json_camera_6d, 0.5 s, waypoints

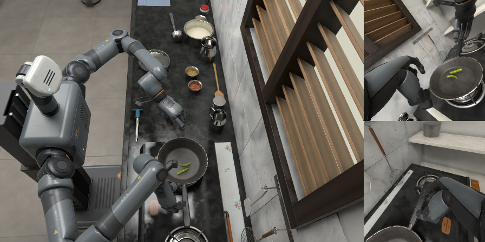R -5 289 1026, 45 22 86, 11 95 -30, 35, tips 17 21 123, 26 73 125, 6 72 125, -15 73 120. L -20 23 1160, 27 71 65, -73 -29 62, 28, tips 17 -16 108, 27 -77 109, 6 -44 74, -13 -40 66. Camera 1276, 5 -52 -85
{"right": {"position": [-0.005, 0.289, 1.026], "rotation": [0.884, -0.235, -0.404, 0.112, 0.946, -0.305], "gripper": 0.035, "thumb": [0.017, 0.021, 0.123], "index": [0.026, 0.073, 0.125], "middle": [0.006, 0.072, 0.125], "ring": [-0.015, 0.073, 0.120]}, "left": {"position": [-0.020, 0.023, 1.160], "rotation": [-0.626, 0.643, -0.441, -0.732, -0.291, 0.616], "gripper": 0.028, "thumb": [0.017, -0.016, 0.108], "index": [0.027, -0.077, 0.109], "middle": [0.006, -0.044, 0.074], "ring": [-0.013, -0.040, 0.066]}}

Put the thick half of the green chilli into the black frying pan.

{"right": {"position": [-0.005, 0.289, 1.026], "rotation": [0.884, -0.235, -0.404, 0.112, 0.946, -0.305], "gripper": 0.035, "thumb": [0.017, 0.021, 0.123], "index": [0.026, 0.073, 0.125], "middle": [0.006, 0.073, 0.125], "ring": [-0.015, 0.073, 0.120]}, "left": {"position": [-0.021, 0.018, 1.161], "rotation": [-0.627, 0.643, -0.440, -0.732, -0.293, 0.615], "gripper": 0.028, "thumb": [0.017, -0.016, 0.108], "index": [0.027, -0.077, 0.109], "middle": [0.006, -0.044, 0.074], "ring": [-0.013, -0.041, 0.066]}}
